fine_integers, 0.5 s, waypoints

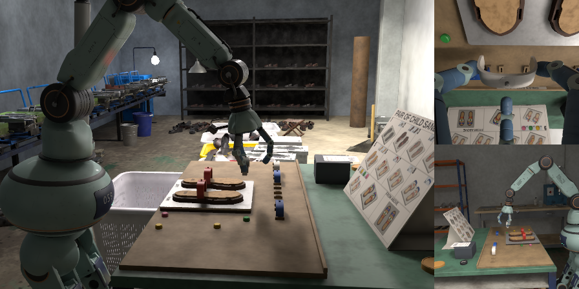R 542 -56 994, 21 0 -98, 47 88 10, 68, tips 0 -46 146, 39 25 145, -30 17 145. Base. Camera 593 -1249 1299, -12 97 -21, 99 12 -1
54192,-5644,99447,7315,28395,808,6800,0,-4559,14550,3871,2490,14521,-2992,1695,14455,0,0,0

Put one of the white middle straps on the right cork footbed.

46249,-7345,97692,7302,28262,839,5329,0,-3640,14392,3135,1400,14323,-2969,1670,14447,1,-13,0
